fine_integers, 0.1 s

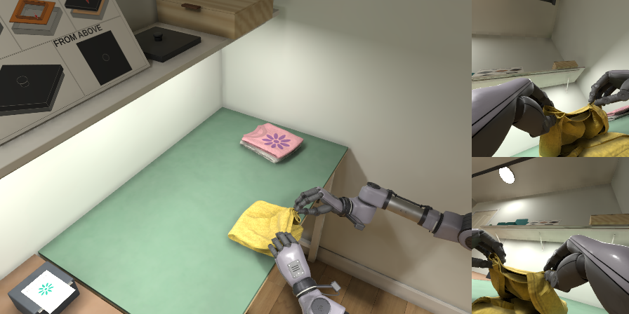R 554 -66 84, 66 68 -32, 43 1 90, 0, tips 16 47 121, 21 59 126, 5 57 125, -11 51 122, -29 52 109. L 544 68 82, 70 -62 -34, -39 7 -92, 0, tips 14 -45 121, 22 -60 125, 5 -60 125, -11 -53 122, -30 -54 109. Base. Camera 290 749 938, 41 -67 -61, -85 -53 1
55374,-6647,8375,12071,20277,16490,0,1581,4742,12144,2144,5863,12599,500,5699,12532,-1107,5059,12158,-2904,5173,10931,54388,6787,8187,-11598,20030,-15383,0,1447,-4510,12147,2155,-5953,12535,500,-5990,12531,-1130,-5317,12204,-2957,-5423,10912,0,0,0

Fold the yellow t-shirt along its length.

55599,-6701,8703,11878,20128,16620,0,1885,6726,11129,2045,4059,11880,500,4936,12193,-1116,5051,12160,-2923,5164,10932,54596,6851,8528,-12036,19732,-15961,0,1830,-6449,11228,2055,-4350,11914,500,-5082,12124,-1136,-5292,12198,-2995,-5503,10915,3,-1,0
